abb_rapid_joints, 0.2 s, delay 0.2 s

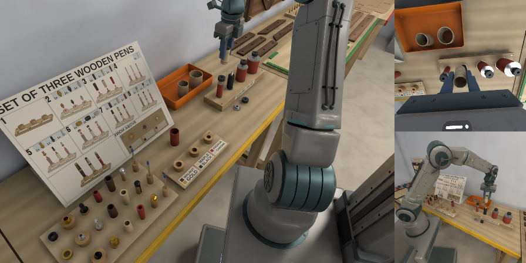R joints 83 33 25 85 -15 65 -29, 285 -516 1036, 0 0 -100, -44 -90 0, 29. Torso joints 524. Base. Camera 216 312 1495, 12 -67 -73, -97 -23 5
MoveAbsJ [83.2,33.4,24.9,84.6,-14.8,64.9,-29.4], vmax, fine, tool0;
g_MoveTo 28.8;
Set_torso [524.1];
Set_base [0.0,0.0,0.0];

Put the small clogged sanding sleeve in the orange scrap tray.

MoveAbsJ [69.6,43.9,23.6,67.0,-17.0,72.0,-20.6], vmax, fine, tool0;
g_MoveTo 26.5;
